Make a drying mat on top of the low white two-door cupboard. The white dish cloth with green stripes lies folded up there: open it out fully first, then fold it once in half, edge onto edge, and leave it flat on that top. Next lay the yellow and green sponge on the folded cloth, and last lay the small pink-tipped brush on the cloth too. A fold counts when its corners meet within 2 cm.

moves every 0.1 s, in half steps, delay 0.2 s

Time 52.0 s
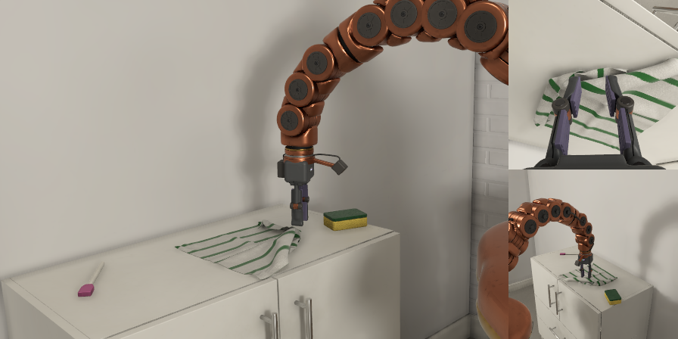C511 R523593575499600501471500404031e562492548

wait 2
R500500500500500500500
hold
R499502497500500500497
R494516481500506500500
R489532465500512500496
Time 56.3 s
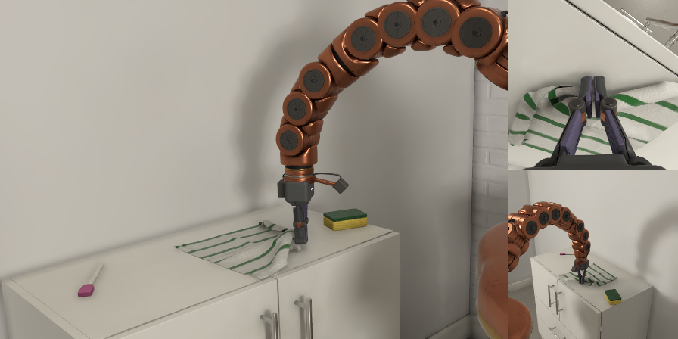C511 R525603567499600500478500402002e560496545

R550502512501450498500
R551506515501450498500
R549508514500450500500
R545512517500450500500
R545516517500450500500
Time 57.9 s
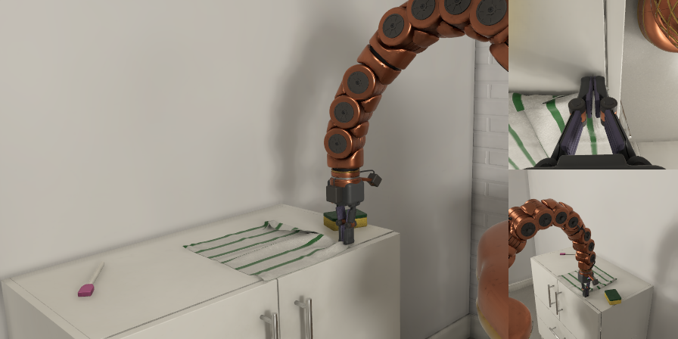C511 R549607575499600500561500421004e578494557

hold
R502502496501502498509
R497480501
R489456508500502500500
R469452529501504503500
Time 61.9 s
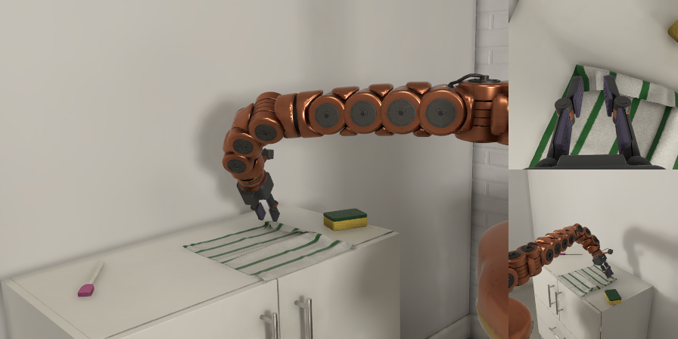C511 R505601607526579555591500458026e538534544

R502512501
hold
hold
R500502500500500500474
hold
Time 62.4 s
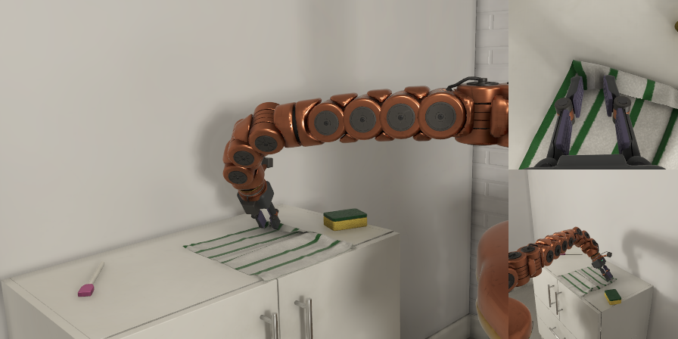C511 R505605607526579556591500458026e538536545

hold
hold
hold
hold
hold
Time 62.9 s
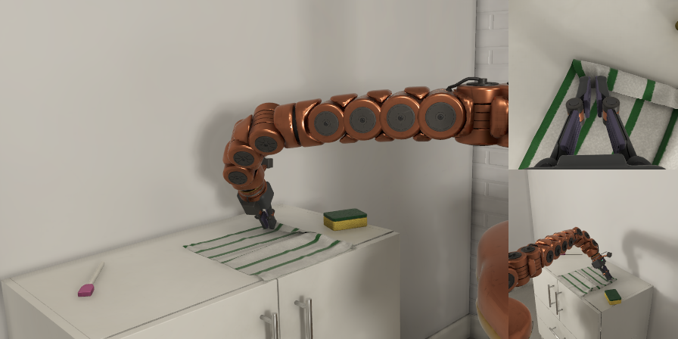C511 R505605607526579556591500458002e538536544

hold
hold
R503492506493508510500
R508480515479518523500
R510474523470526532500
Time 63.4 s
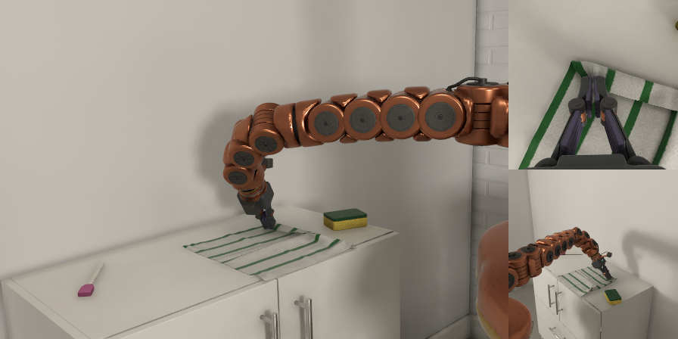C511 R505605607526579556591500458002e538535546

R511478526467530537500
R509484527466530539500
R509486530466530539500
R512494529466530539500
R514498530466532539500
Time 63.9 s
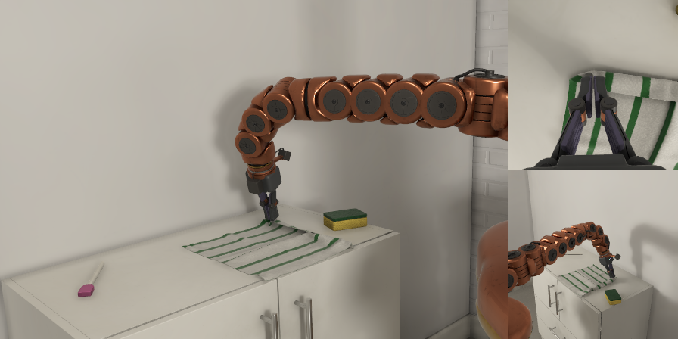C511 R508601613509596528575512435002e550525564

R515502532467532537500
R513506532467530537500
R511510531466530539500e563516557
R511514531466530539500e564526558
R510520528470530536500e559530551
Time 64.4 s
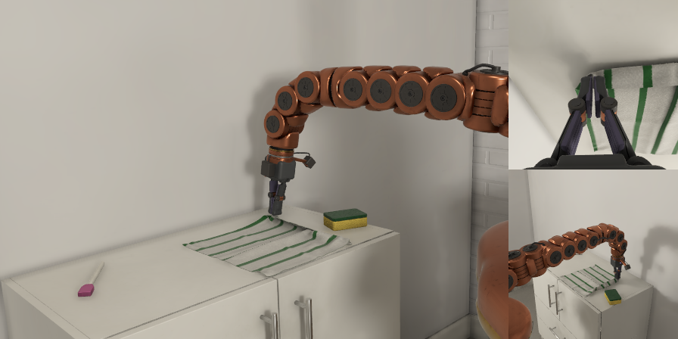C511 R511601621479598500550511414002e566524581

R513518527472526533500
R508512515481518524500
R504504509
R499498502499502502500
R499498502
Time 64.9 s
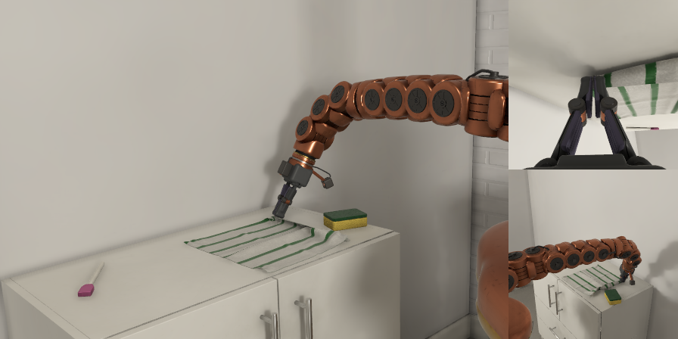C511 R513605627452586486528500404002e577531591

hold
hold
hold
R502498501500500500510
R502498501500500500521
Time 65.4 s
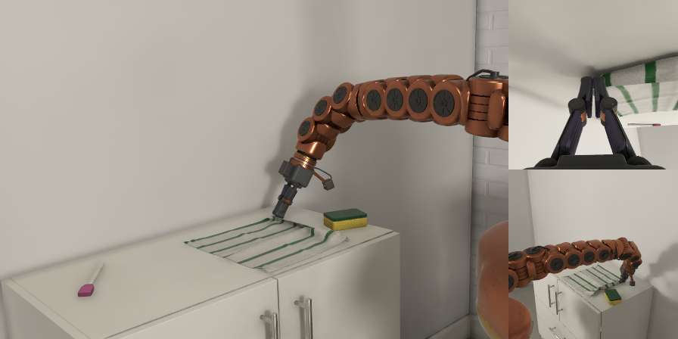C511 R513605627452587486528500404002e577531591

R504498502
R504496502500500500519
R504484505
R505472503500502500500
R509462496498510495500
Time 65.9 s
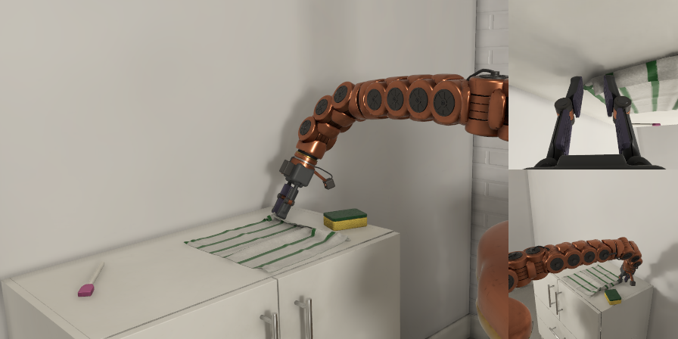C511 R514602628452587486528500404029e578530591

R511460488497520489497
R511472479496532482500
R511484470494544477494
R510494464493548474500
R511494465493550474497
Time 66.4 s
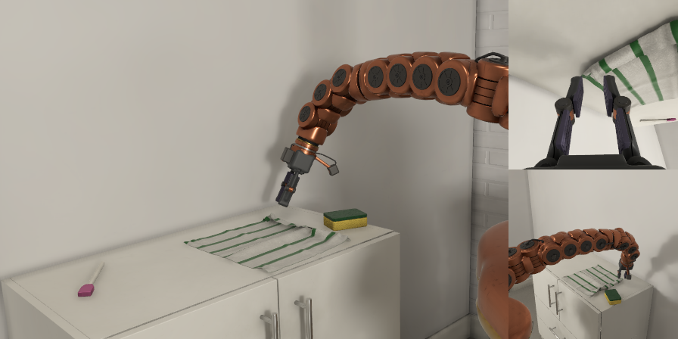C511 R516596624460591494505495400022e576515585

R510498463494550472500
R510494463494550472496
R510492464493550474500
R510494463493548474497
R511496465493546474500
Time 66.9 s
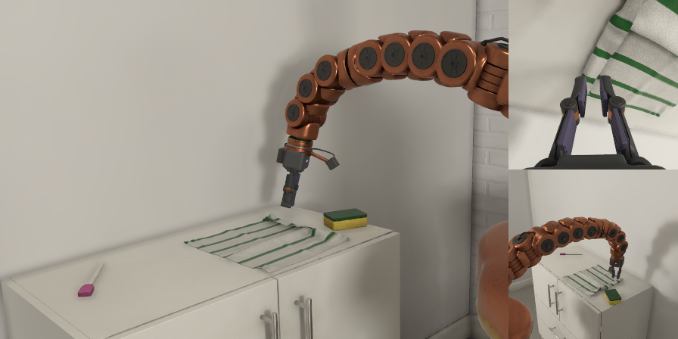C511 R519594613484599502455494411015e568507574

R509494469494544477500
R508498475496534482500
R505498482497522489500
R502500492498510495500
hold
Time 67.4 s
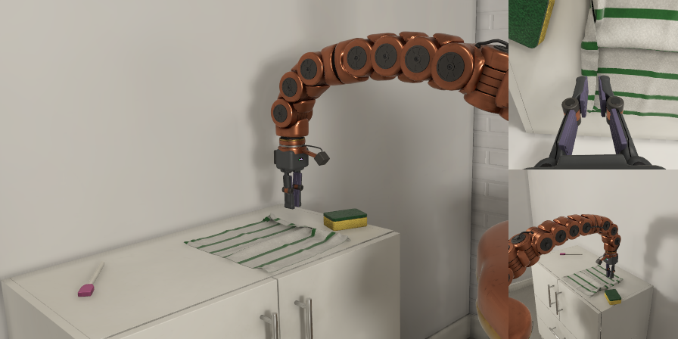C511 R521593607499600500430500428013e561507568

R500498500
hold
hold
R500500500
R490508497500502500500
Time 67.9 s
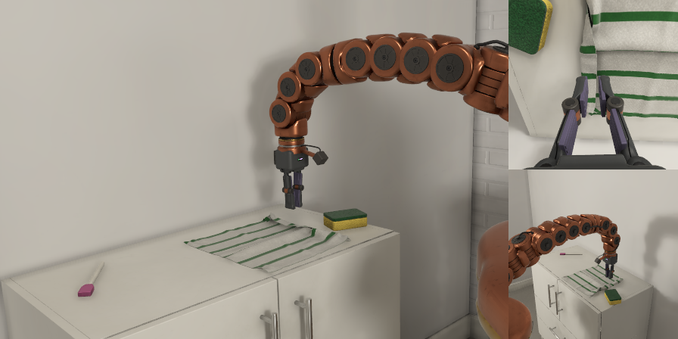C511 R521593606500600500430500429013e561507568

R477522492501508498500
R466534487502510496500
R466542487502512496500
R474542489501510498500
R485534494
R495532497
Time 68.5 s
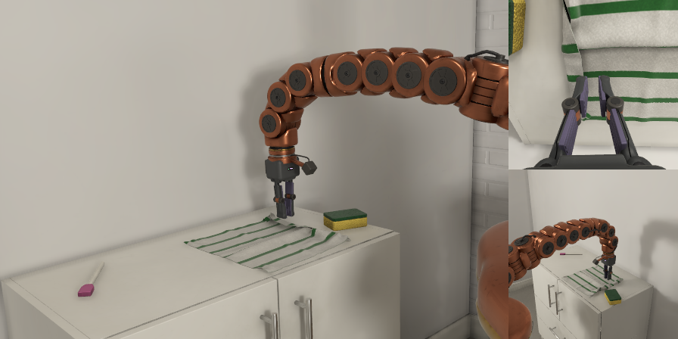C511 R514601604502600501424503435013e554518566

R500532500
R504522502502500501510
R507510504
R512506508500500500521
R511506510
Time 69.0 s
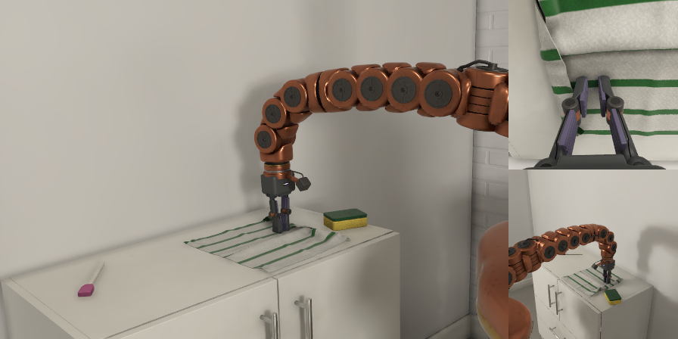C511 R513607604502600502424503436016e553522567

R511506510500500500520
R512506508
R512506511500500500518
R511506510
R511508510501500498518
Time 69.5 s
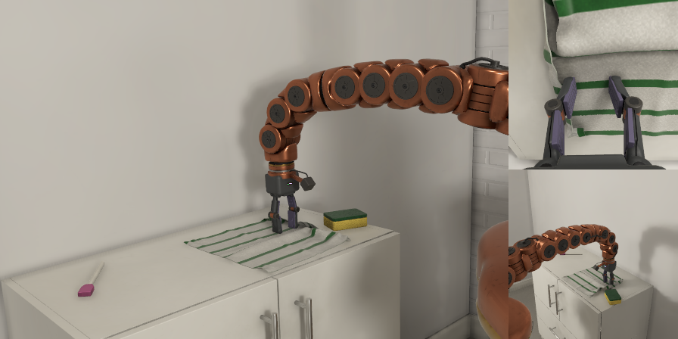C511 R516608606501600501424502436048e555521569

R511508510
R511508510501500498517
R512508508
R508508506
hold
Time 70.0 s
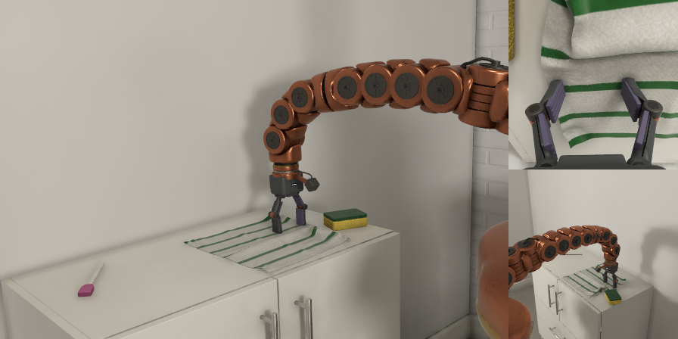C511 R519609609502600501424502436077e557522570

R504492502
R502472501
R503452499500500500495
R506442497499500502500
R508446497499500502491
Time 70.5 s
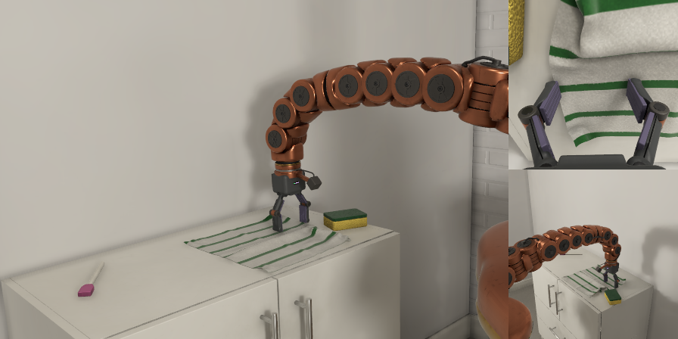C511 R520604609502600501424502436079e558518570

R509456496496500503500
R506474497
R504490500
R500498500
hold
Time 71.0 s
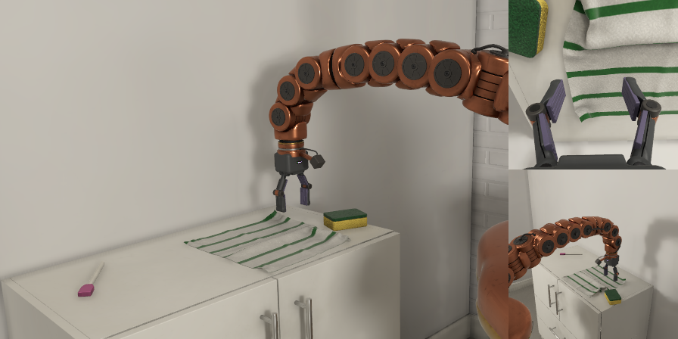C511 R521595608500600500424500436070e561510570

hold
R512508486500504500490
R524514472500510500476
R532514460500514500500
R536518456499516502467
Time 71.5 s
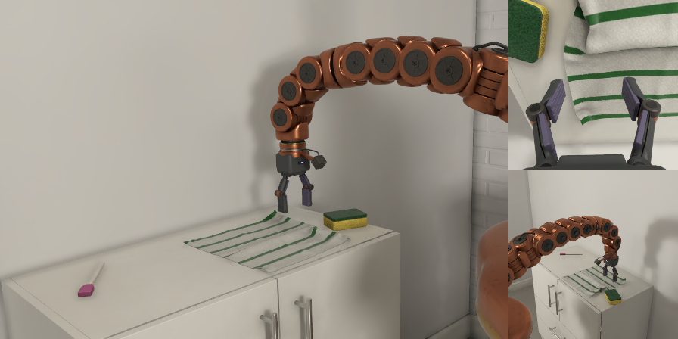C511 R524596605500600500421500438066e562507568

R536522456500518500500
R530520464500516500481
R519524476500510500500
R511530488
R505532496
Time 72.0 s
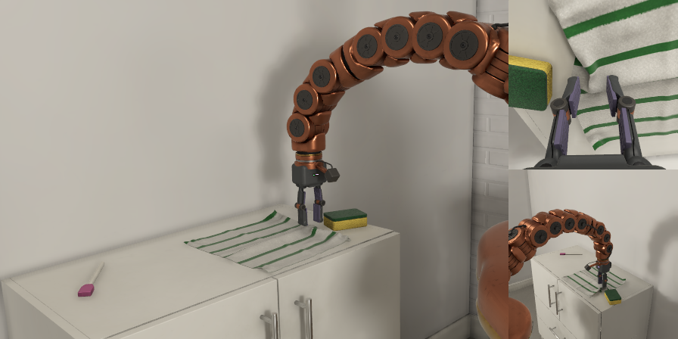C511 R532603595500600500414500450032e567502564

R502530496498500499509
R499518497
R497508496500500500517
R497508496
R497506496500500500513
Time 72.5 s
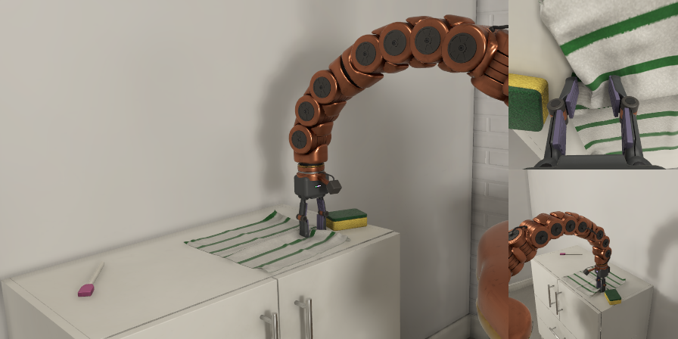C511 R531608595500600500414500450046e565505564

R497508496
R496508495499500502515
R496508495
R497508496
hold
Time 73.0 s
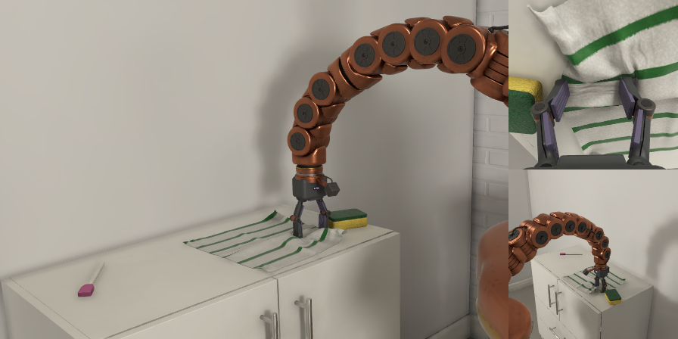C511 R530609594499600500413499450068e564506564

R501502498498500499497
R502480496
R505454491500500500494
R519438476
R532442460500500500497
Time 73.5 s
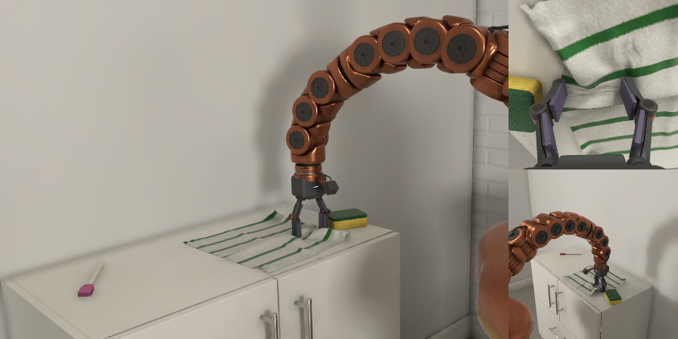C511 R530604593500600500413500450063e565503563

R533454458
R530472464
R516484481
R506494492
hold
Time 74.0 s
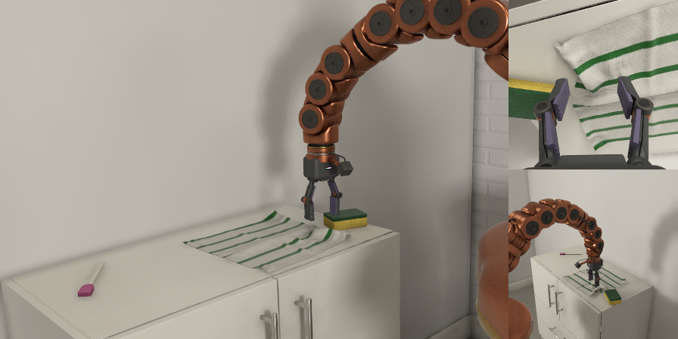C511 R537594584499600500413500450060e571490556

R500500500
R502502501501496498494
R509504500501482498500e511502506
R516508499500468500486
R524512497500454500500
R530512500500446500489
